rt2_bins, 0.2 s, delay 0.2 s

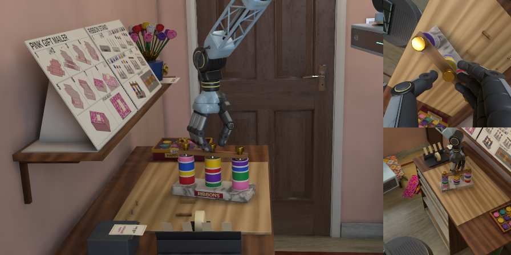R 673 22 192, 0 0 -100, 92 40 0, 45, tips 0 -34 176, 30 31 178, 0 34 178, -30 32 178. Camera 799 1703 680, -3 -97 -25, -100 5 -4

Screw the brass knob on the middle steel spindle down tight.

0 129 128 128 128 128 192 182 128 128 128 128 128 128 128 128 128 128 128 128
